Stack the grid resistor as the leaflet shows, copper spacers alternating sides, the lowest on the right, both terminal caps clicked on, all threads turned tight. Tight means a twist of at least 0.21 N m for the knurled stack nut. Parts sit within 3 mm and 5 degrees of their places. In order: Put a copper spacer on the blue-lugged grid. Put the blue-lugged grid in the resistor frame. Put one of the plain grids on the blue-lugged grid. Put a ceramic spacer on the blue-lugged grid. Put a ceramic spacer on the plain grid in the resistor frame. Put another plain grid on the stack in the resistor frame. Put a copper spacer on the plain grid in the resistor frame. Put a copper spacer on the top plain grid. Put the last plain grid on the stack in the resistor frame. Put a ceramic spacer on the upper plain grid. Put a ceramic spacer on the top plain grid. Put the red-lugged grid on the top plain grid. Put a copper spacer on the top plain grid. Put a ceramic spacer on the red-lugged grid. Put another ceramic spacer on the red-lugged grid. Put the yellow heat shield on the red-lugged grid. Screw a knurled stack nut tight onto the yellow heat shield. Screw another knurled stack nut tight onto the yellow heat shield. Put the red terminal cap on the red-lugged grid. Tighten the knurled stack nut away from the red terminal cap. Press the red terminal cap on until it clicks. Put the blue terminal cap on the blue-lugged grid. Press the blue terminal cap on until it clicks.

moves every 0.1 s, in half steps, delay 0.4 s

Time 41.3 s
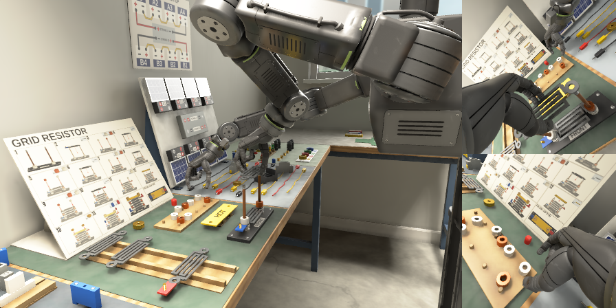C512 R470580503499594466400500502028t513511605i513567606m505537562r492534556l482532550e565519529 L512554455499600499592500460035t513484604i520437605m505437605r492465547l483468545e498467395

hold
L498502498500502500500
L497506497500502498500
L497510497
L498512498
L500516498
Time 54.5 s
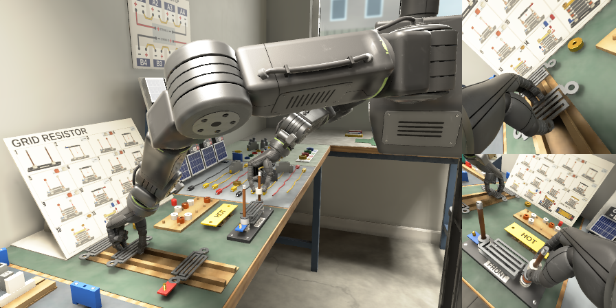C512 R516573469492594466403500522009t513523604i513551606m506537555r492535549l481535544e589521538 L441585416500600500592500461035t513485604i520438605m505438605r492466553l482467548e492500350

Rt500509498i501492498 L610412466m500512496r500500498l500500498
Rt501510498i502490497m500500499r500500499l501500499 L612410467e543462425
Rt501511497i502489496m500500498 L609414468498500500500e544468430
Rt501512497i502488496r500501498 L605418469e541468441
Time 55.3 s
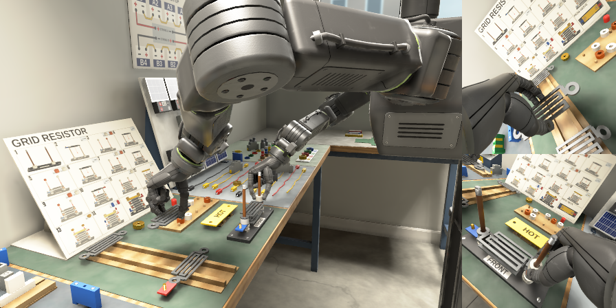C512 R516577469492594466403500523008t513523604i514550606m506537554r492535548l482535544e590524537 L466562408499600500592501461035t513485605i520438605m505438605r492467549l482467544e501489330

R502500500t500506498i500494498
Rt500506499m500499501r500500501l500499501 Lr499499499l500499500
Rm500499502r500499502l500499502
Ri501494499
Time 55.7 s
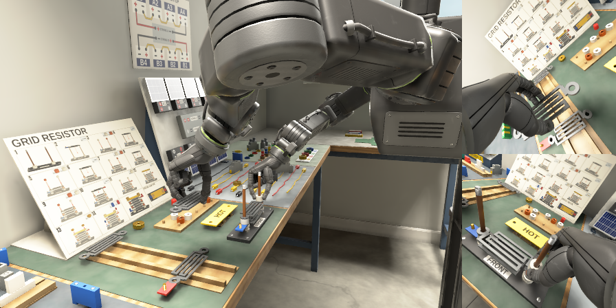C512 R516577469492594466403500523008t513523604i514550605m506538553r492536547l482535543e590524537 L478553404499600499592501461035t513485605i520438605m505438605r492466548l482466543e506486323

Ri501495499
hold
Rt501508498i501493497 L502498500
Rt501509498i501491497r500500499
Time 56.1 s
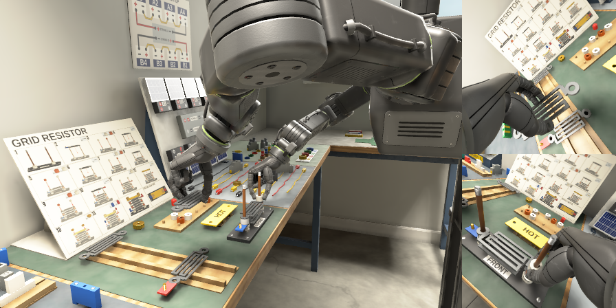C512 R516577469492594466403500523008t513523605i513551606m506537554r492535549l482535544e590524537 L479553404499600499592500461035t513485605i520438605m505438605r491465547l482465543e507486323

Rt501508498i501493498m500500499r500501499l500500499
Rt500506499i501495499 L504498501
Rm499500500l501500500
Ri500494498m500500501r500499501
L502498500
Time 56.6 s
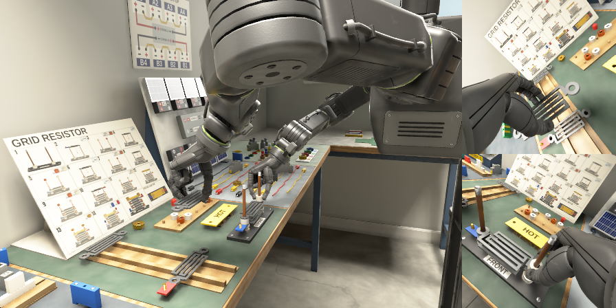C512 R516577469492594466403500523008t514523604i513550605m506537555r492535549l482535544e590524537 L479553404499600499592500461035t513485605i520438605m505438605r491465547l482465543e507486323

Lr500499500l501502502
hold
hold
Ll501501501
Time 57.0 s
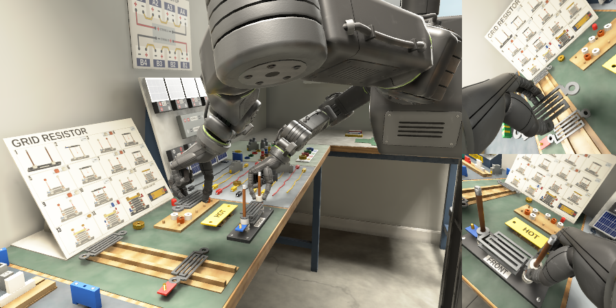C512 R516577469492594466403500523008t514523605i513551606m505537554r492536548l482535544e590524537 L479552404499600499592500461035t513485605i520438605m505438605r491465547l482465543e506486323

Ll501501501
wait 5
Rt499503499i500497499
R502500500500502500500t500501500i500499500
Rt500499500i500501500
R502498500t500498500i500502500
R501486504t500498500i500502500
R499472512500498500500t500497500i500503500
R485460532500496500500t500493500i500510500m500500502r500500502l500500501
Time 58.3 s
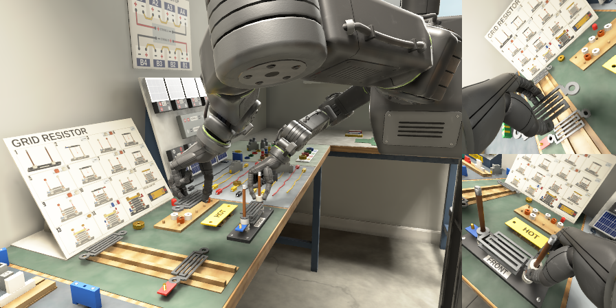C512 R516577469492594466403500523009t514522605i513551606m506537555r492535549l482535544e590524537 L479552404499600499592500461035t513485605i520438605m505438605r491464547l483468545e506485323

R465456548500494500500t499489500i499514500r500499504
R437460562500492500500t499492500m500499506l501498503e486448515
R415464563500488500500t499497500i500506500m499500505r500499504
R395480541500488500500m499500504r500500502l500499503
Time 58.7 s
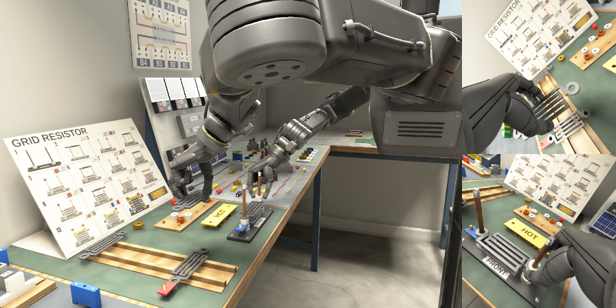C512 R516576469492594466403500523012t514520605i513553606m506537555r492535549l482535544e590523538 L479552404499600499592500461035t513485605i520438605m505438605r491464547l483468545e506485323

R384496506500486502500r500500502
R382516468502486502500m500500501
R386528442502488502500l500500501
R389536429502488500500l500500501
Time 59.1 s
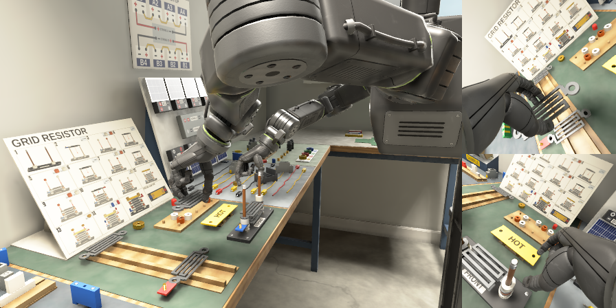C512 R508569478494594466402500519028t513511605i512567606m506536560r492534553l483533547e589516540 L479552404499600499592500461035t513485605i520438605m505438605r491464547l483468545e506485323

R392538423500488500500l500500501e389522419
R394538424500488502500l500500501e394516412
R401536427502490502500
R419528441502492502500
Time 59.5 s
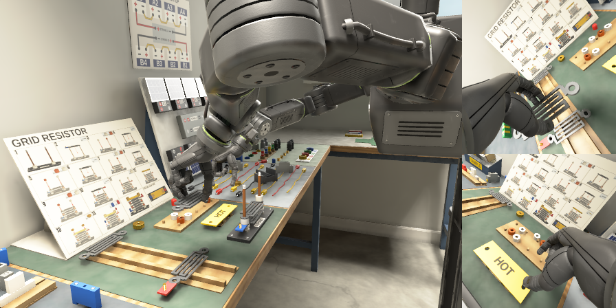C512 R489570477496594465401500511028t512511605i513568606m505537562r492534555l482533549e574516534 L479552404499600499592500461035t513485605i520438605m505438605r491464547l483468545e506485323

R440522454502494502500
R467514472
hold
hold
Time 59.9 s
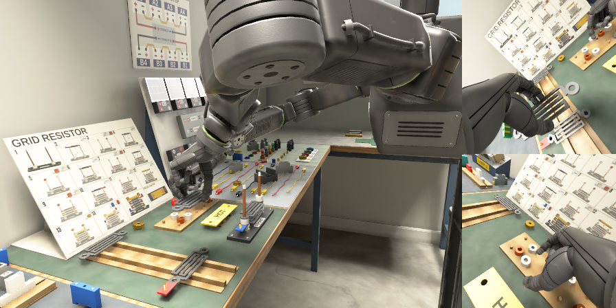C512 R471576465499594465400501504028t512511605i513568606m505537562r492534555l482533550e556519521 L479552404499600499592500461035t513485605i520438605m505438605r491464547l483468545e506485323

hold
hold
hold
R501510494t500505500i500495500
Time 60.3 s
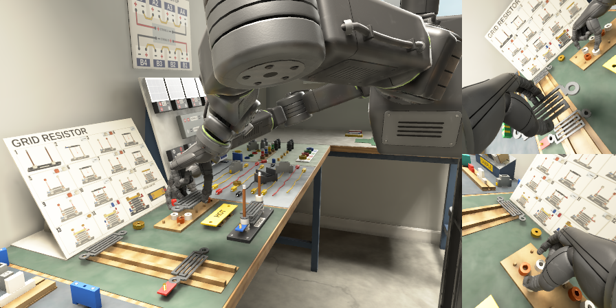C512 R463579460500594465400500501028t513511605i513568606m505537562r492534555l482533550e549520513 L479553404499600499592500461035t513485605i520438605m505438605r491464547l483468545e507485323

R502522490
R501532488t500505500i500495500
R501532488t500505500i500494500
R502528490t500505500i500493500
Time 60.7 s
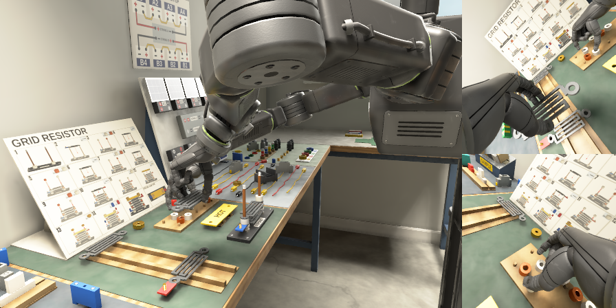C512 R463579459499594466400500501028t513512605i513567606m505537562r492534555l482533550e549521513 L479553404499600499592500461035t513485605i520438605m505438605r491464547l483468545e507485323

R504520493t500505500i500493500
R503512495t500506500i500493500
R502504498500500500500t500506500i500493500
Rt500505500i501493500
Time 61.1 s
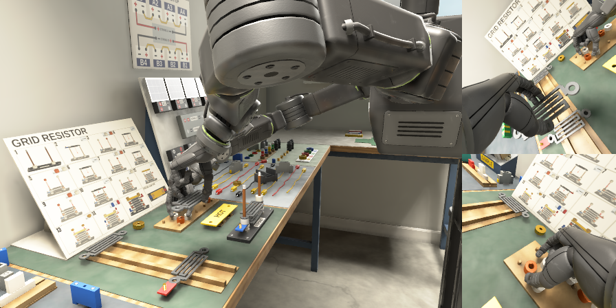C512 R462584457499594466400500501018t513518605i513560606m505537562r492534555l482533550e549523510 L479553404499600499592500461035t513485605i520438605m505438605r491464547l483468545e507485323

Rt500502499i500496499
Rt500508497i501492497m500500499r500500499l500500499
R504496501t501513496i502488495m500500497r500500497l500500498
R506484499t501516495i502486495l501500498
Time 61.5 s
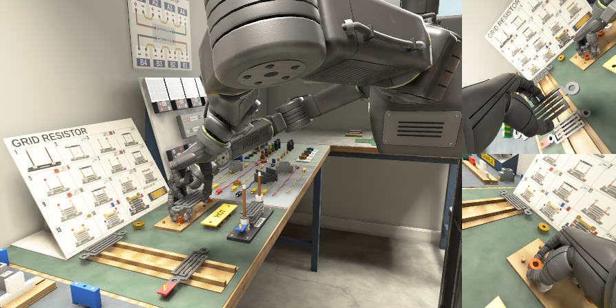C512 R462587456499594466400500501009t513523605i513553606m505537562r492534555l482533550e549525509 L479552404499600499592500461035t513485605i520438605m505438605r491464547l483468545e507485323

R511466498500502500500m500500497l501501498
R530448492500504500500m500500497r500500498l501501498
R552434485500508500500r500500498l500500498e518476541
R575422477500510500500
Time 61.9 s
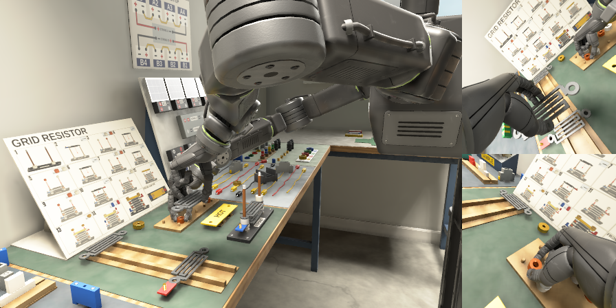C512 R463586456500594466400500501007t513524605i513551605m505537560r492534553l482533549e549525509 L479553404499600499592500461035t513485605i520438605m505438605r491464547l483468545e507485323

R588414472500512500500t502514496m500500498r500500498l500500498
R597408470500514500500
R599406468498514500500m500500498r500500498l500501498
R601406467498514500500
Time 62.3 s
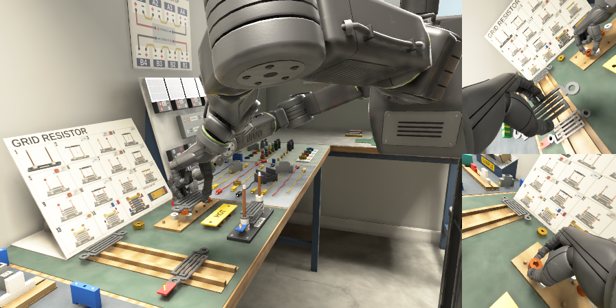C512 R467578455498594466400500504007t512525604i513551606m505537557r492534551l482533546e550522513 L479553404499600499592500461035t513485605i520438605m505438605r491464547l483468545e507485323

R601410467498514500500t501514496m500500498r500501498e513476523
R605428468500514498500e505474515
R605448468500514498500e496462511
R592474471500510498500e490462506
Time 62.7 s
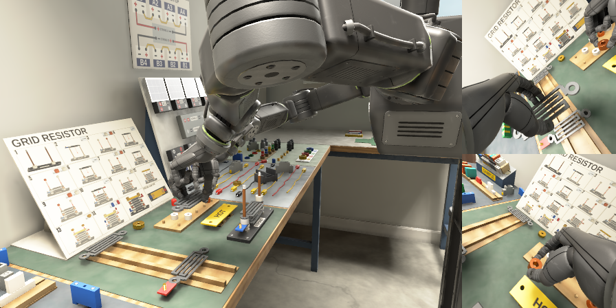C512 R482564450495594466401499512007t513524604i513551606m505537555r492534549l482534544e555519520 L479552404499600499592500461035t513485605i520438605m505438605r491464547l483468545e507485323

R573492477500508500500m500501499r499501499l500501499e489466504
R546500487e492476500
hold
hold
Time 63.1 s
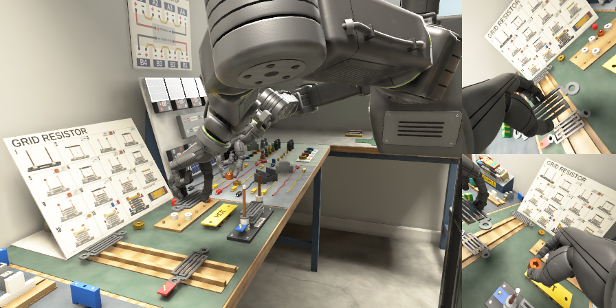C512 R498553444492594466402499520007t513524604i513551606m505537554r492535548l482534544e557515524 L479553404499600499592500461035t513485605i520438605m505438605r491464547l483468545e506485323

R504500499
hold
hold
R500504498
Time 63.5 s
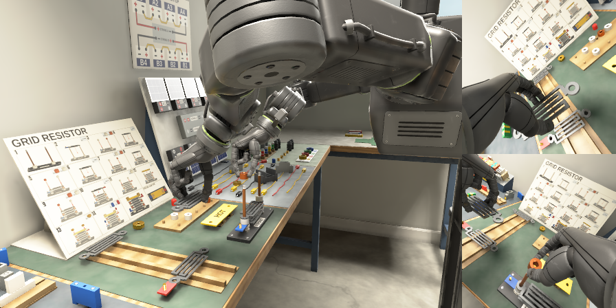C512 R505552442491594466403499523008t513524604i513551606m505538553r491535547l482535543e556511524 L479552404499600499592500461035t513485605i520438605m505438605r491464547l483468545e506485323

R501510496e495494497
R501514496e493488496
R502514498e492482498
R502516500
R502522500
